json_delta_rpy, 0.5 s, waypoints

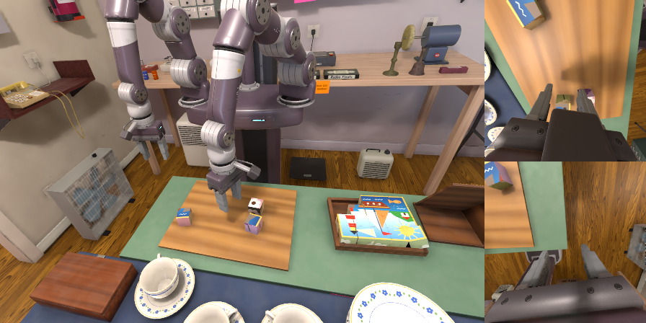R 287 -273 901, 0 0 -100, 10 -99 0, 60. L 421 21 850, 0 1 -100, -90 43 0, 49. Base. Camera 894 202 1357, -78 -22 -59, -20 98 -9

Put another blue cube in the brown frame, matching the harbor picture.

{"right": {"position": {"x": 0.1, "y": -0.3, "z": -0.2}}, "left": {"position": {"x": 14.1, "y": -100.6, "z": -0.9}, "rotation": {"roll": -0.5, "pitch": -0.2, "yaw": -34.6}}, "base": {"forward": 0.0, "left": -0.1, "turn_left": 0.0}}
